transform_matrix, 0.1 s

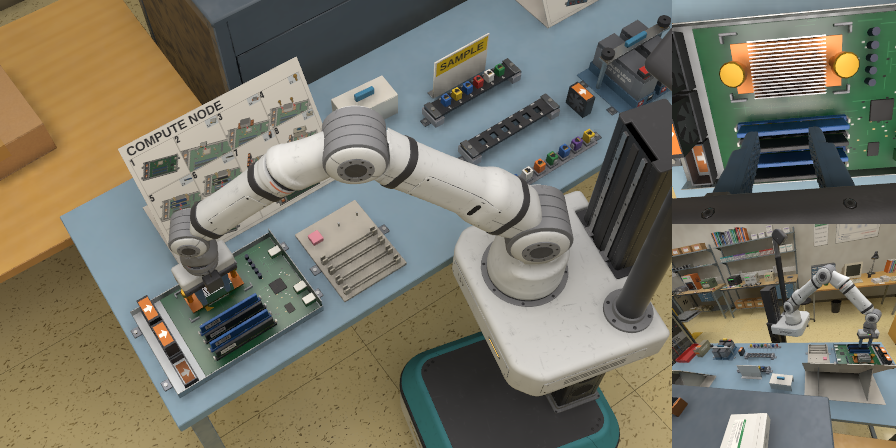R 639 -184 108, -1 -1 -100, -97 -25 1, 42. Base. Camera 578 657 1558, -13 -52 -84, -94 33 -6
matrix: 0.246 -0.969 -0.006 0.639 -0.969 -0.246 -0.006 -0.184 0.004 0.007 -1.000 0.108; gripper: 0.042
base: 0.000 0.000 0.000

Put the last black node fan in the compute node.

matrix: 0.246 -0.969 -0.014 0.577 -0.969 -0.246 -0.006 -0.200 0.002 0.015 -1.000 0.108
